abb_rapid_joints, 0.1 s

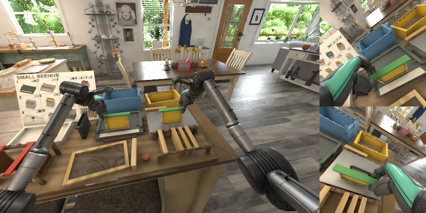R joints 50 19 -19 79 28 -91 23, 614 -204 1060, -13 16 -98, 99 -8 -15, 1, tips 15 39 124, 24 58 125, 6 52 124, -10 43 56, -22 42 51. L joints 46 18 -21 85 21 -85 24, 624 190 1058, 1 -8 -100, -100 -7 0, 14, tips 15 -33 124, 24 -62 124, 6 -63 124, -10 -43 56, -22 -41 51. Torso joints 360. Base. Head -8 32. Camera 102 -12 1438, 82 -12 -55, -14 -99 0
T_ROB_R: MoveAbsJ [50.1,18.8,-18.6,78.6,27.6,-90.9,22.6], vmax, fine, tool0;
T_ROB_R: g_MoveTo 1.2;
T_ROB_R: Set_thumb [15.3,38.7,124.2];
T_ROB_R: Set_index [23.7,57.8,125.5];
T_ROB_R: Set_middle [5.7,51.9,124.0];
T_ROB_R: Set_ring [-9.8,43.0,55.8];
T_ROB_R: Set_little [-21.8,42.1,51.1];
T_ROB_L: MoveAbsJ [46.4,18.4,-20.9,84.6,20.7,-85.0,23.8], vmax, fine, tool0;
T_ROB_L: g_MoveTo 14.3;
T_ROB_L: Set_thumb [14.8,-33.2,123.6];
T_ROB_L: Set_index [23.6,-62.3,124.4];
T_ROB_L: Set_middle [6.3,-62.7,124.5];
T_ROB_L: Set_ring [-10.5,-43.1,56.2];
T_ROB_L: Set_little [-21.9,-41.5,51.3];
Set_torso [360.5];
Set_base [0.0,0.0,0.0];
Set_head [-8.0,32.0];

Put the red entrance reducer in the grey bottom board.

T_ROB_R: MoveAbsJ [49.3,19.0,-18.6,79.0,27.5,-90.4,22.6], vmax, fine, tool0;
T_ROB_R: g_MoveTo 0.0;
T_ROB_R: Set_thumb [19.2,54.2,118.9];
T_ROB_R: Set_index [20.8,43.2,119.5];
T_ROB_R: Set_middle [6.0,52.1,124.0];
T_ROB_R: Set_ring [-9.9,42.7,55.9];
T_ROB_R: Set_little [-21.4,42.2,51.2];
T_ROB_L: MoveAbsJ [45.6,18.5,-20.9,84.9,20.5,-84.4,24.0], vmax, fine, tool0;
T_ROB_L: g_MoveTo 0.0;
T_ROB_L: Set_thumb [17.7,-56.2,114.6];
T_ROB_L: Set_index [21.2,-48.6,119.3];
T_ROB_L: Set_middle [5.5,-52.4,120.5];
T_ROB_L: Set_ring [-10.7,-43.4,56.1];
T_ROB_L: Set_little [-21.1,-40.6,52.1];
Set_head [-8.0,32.1];
